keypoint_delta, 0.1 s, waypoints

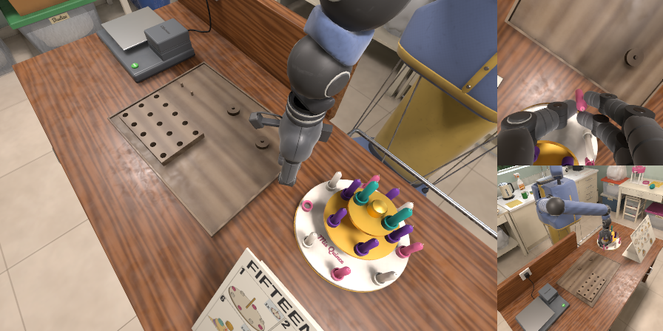R 85 465 269, 0 100 5, 25 -4 97, 2, tips 0 -15 176, 15 14 179, -15 6 176. Camera 594, 0 86 50, 100 0 0

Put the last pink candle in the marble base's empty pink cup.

R544502476504500506499500498t500504498i500493498m500500500
